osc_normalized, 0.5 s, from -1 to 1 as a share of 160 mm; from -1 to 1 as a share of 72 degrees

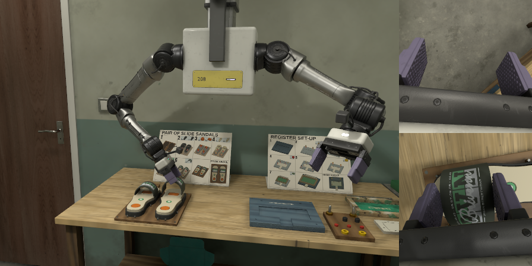R 99 -181 126, -5 58 -81, 100 8 -1, 65. L 565 375 354, 45 -45 -77, -71 -71 0, 94. Base. Camera 1324 206 576, -96 -22 -19, -22 97 1

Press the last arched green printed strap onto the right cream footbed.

[-0.002, -0.007, -0.236, 0.000, 0.000, 0.000, -0.21, 0.000, 0.000, 0.000, 0.000, 0.000, 0.000, -1.00, 0.000, 0.000, 0.000]
